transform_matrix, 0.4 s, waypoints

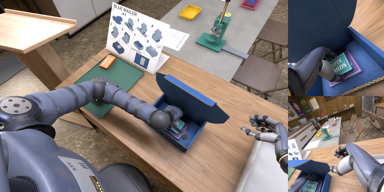R 615 -220 245, 3 82 -57, 100 -4 0, 37, tips 15 21 125, 21 73 125, 4 73 125, -12 73 121, -27 75 110. L 513 9 41, 1 0 -100, -99 -10 -1, 65, tips 16 -3 125, 21 -83 125, 4 -83 126, -12 -83 122, -28 -105 101. Base. Camera 213 -135 794, 34 41 -85, 73 -68 -4
right matrix: 0.021 0.999 0.032 0.615 0.573 -0.038 0.818 -0.220 0.819 0.001 -0.574 0.245; gripper: 0.037; thumb: 0.015 0.021 0.125; index: 0.021 0.073 0.125; middle: 0.004 0.073 0.125; ring: -0.012 0.073 0.121; little: -0.027 0.075 0.110
left matrix: 0.102 -0.995 0.014 0.513 -0.995 -0.102 0.004 0.009 -0.002 -0.014 -1.000 0.041; gripper: 0.065; thumb: 0.016 -0.003 0.125; index: 0.021 -0.083 0.125; middle: 0.004 -0.083 0.126; ring: -0.012 -0.083 0.122; little: -0.028 -0.105 0.101
base: 0.000 0.000 0.000

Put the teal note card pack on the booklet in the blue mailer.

right matrix: 0.020 0.999 0.032 0.615 0.573 -0.038 0.818 -0.221 0.819 0.002 -0.574 0.245; index: 0.021 0.072 0.126; middle: 0.005 0.072 0.125; ring: -0.013 0.074 0.121
left matrix: 0.102 -0.995 0.015 0.513 -0.995 -0.102 0.002 0.009 -0.001 -0.015 -1.000 0.032; gripper: 0.063; thumb: 0.015 -0.002 0.125; middle: 0.004 -0.084 0.126; ring: -0.012 -0.084 0.122
